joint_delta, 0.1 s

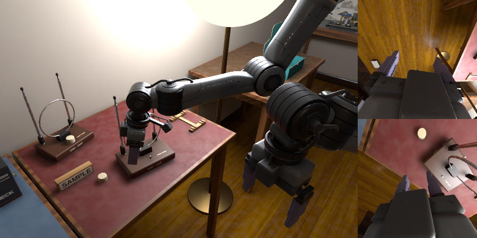R joints 23 7 18 67 18 -79 -6, 562 -449 143, 16 -10 -98, -51 -86 0, 48. L joints 24 -9 -41 89 23 -114 20, 461 -35 279, 0 0 -100, 0 -100 0, 94. Torso joints 772. Base. Camera 797 133 698, -48 -67 -56, -82 57 0

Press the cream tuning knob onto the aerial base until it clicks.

R502501501499499499499500 L501499500498500500500500 B519463510
